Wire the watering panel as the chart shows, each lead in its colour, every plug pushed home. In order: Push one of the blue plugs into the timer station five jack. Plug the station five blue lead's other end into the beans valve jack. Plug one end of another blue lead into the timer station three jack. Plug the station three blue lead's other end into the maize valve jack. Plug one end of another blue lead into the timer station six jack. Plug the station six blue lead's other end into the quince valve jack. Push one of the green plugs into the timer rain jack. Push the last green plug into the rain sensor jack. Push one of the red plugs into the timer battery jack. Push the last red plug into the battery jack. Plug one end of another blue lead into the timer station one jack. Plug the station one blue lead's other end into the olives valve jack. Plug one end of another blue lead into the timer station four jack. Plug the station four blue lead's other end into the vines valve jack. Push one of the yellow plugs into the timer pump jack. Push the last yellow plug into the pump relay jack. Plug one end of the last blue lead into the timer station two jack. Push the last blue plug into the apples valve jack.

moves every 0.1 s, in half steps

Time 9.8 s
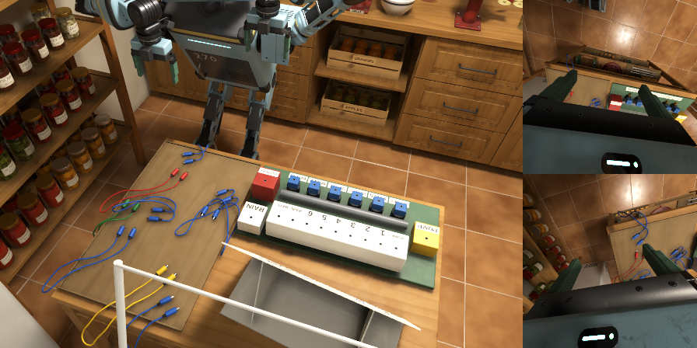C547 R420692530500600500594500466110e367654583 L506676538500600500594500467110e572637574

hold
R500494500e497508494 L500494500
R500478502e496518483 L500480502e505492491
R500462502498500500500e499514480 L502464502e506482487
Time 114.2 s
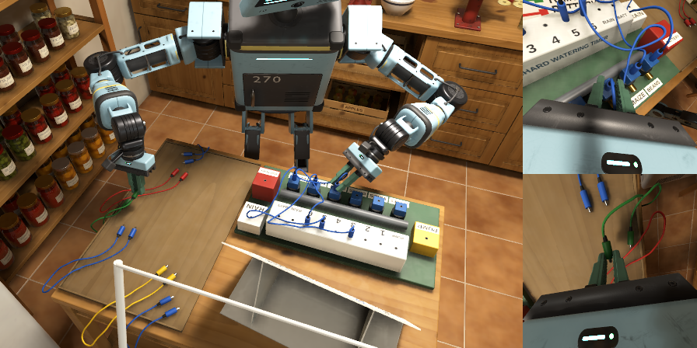C547 R411738454497598479405504530013e379688535 L555735455431564467457500590023e651708524

R556436503483472490500 L507488505
R558436503481470488500 L517476508
R558438503481470490500 L527456513
R558442501481470490500 L528438516
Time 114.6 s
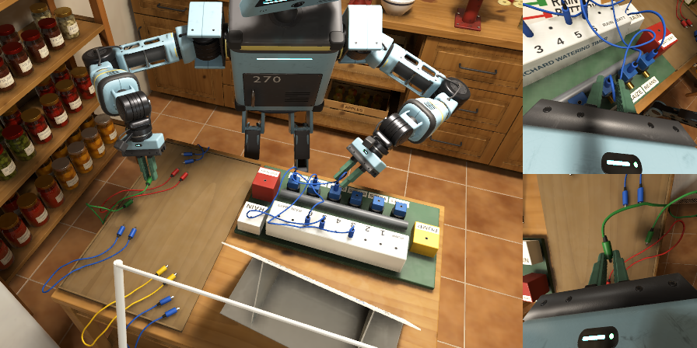C547 R423724455511594467401514508013e377685538 L558730457431564467457500590023e653705526

R560448502479470491500 L509422511
R560452504479472491500 L483412506500502500511e495472473
R558454503477472493500 L466408500
R556456503477472493500 L454412496502502502500
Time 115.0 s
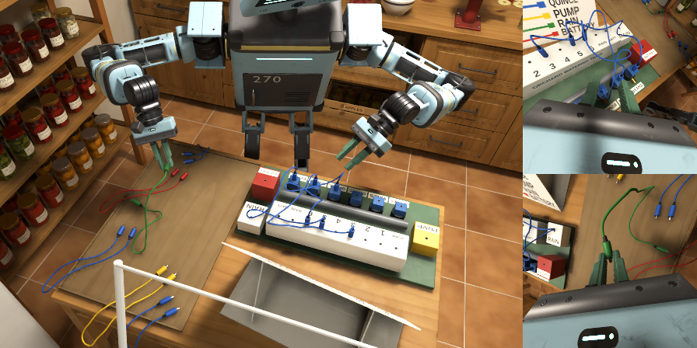C547 R436713456524587456403519484013e377683539 L556712458431564467458500591034e653699521

R558460503475474493500e497490508 L438428496507502507500
R560466504474474495500 L422448496512506514500
R558468503474474497500 L406474496516510520500
R558470503472474496500 L396492495521512525500
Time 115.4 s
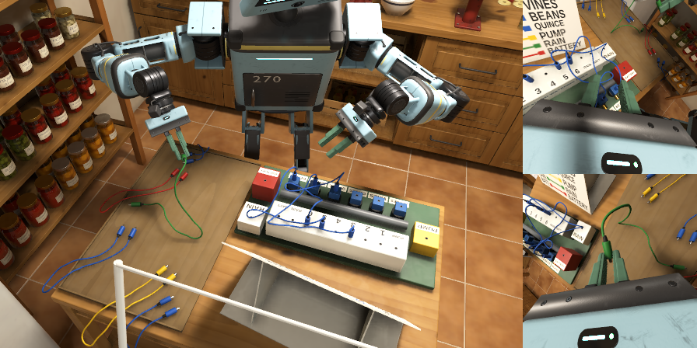C547 R449705456537576447409517461013e377682539 L540700457424560475462489592034e642700507

R558474503470476496500 L390498496523512527500
R558480505470478496500 L388498496523512527500
R558482505470478496500 L390496496523512527500
R556486503472478496500 L392496494523512527500
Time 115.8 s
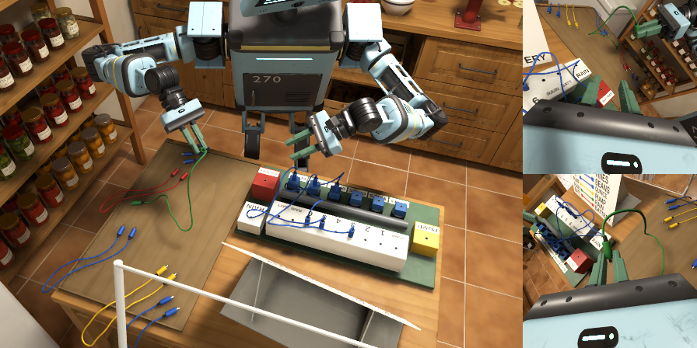C547 R460701457547565440417510446013e377684539 L519700456413548491473469591034e624707496

R557494497474482497500 L390496496523514527500
R552502490478486497500 L392496494521512527500
R538508485488492498500 L404496494519510525500
R524512483496496499500 L420496496518508520500
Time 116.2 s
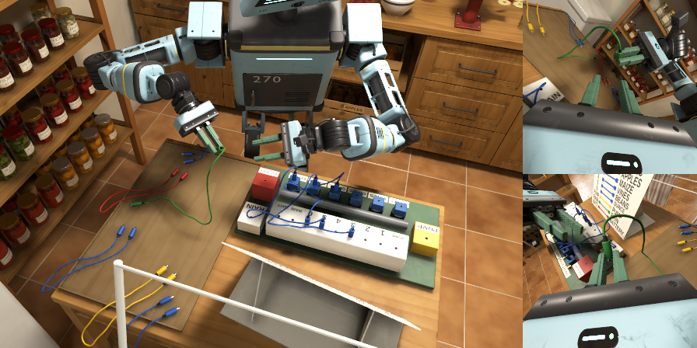C547 R472700455556553436425501434013e379688533 L493698455404529508492449586034e604715490

R513508490 L446496497512506514500
L474498499505502509500
R500500500 L492498501501500504500
hold
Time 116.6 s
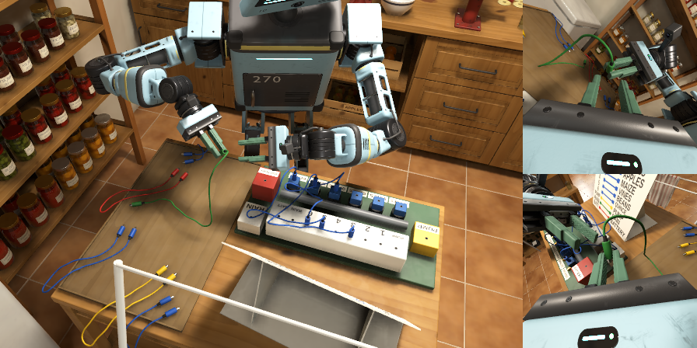C547 R474702454557552436425500434013e380689531 L485698455403521512498444583034e596717490

hold
L500502498
hold
hold
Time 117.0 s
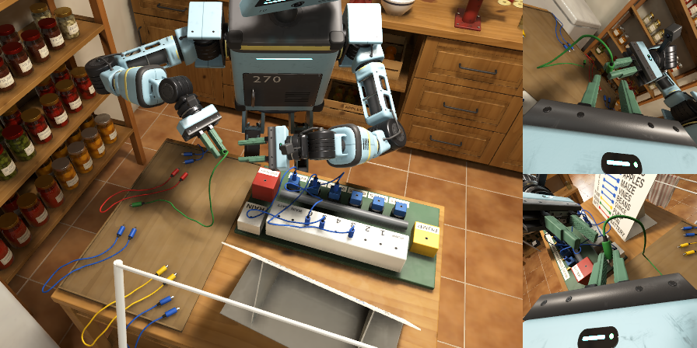C547 R474702454556552436425500434013e380689531 L485698454403521512498444583034e596717489

hold
R500500500498500502500
hold
R500500500500500500500
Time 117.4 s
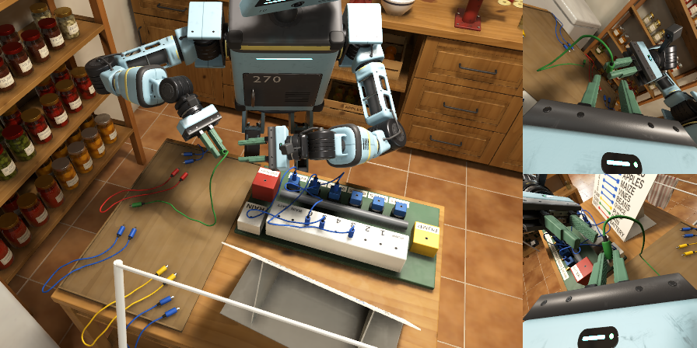C547 R474702454556552436425499434013e380689531 L485698455403521512498444583034e596717489

hold
L490498499
L476496495
L459494493
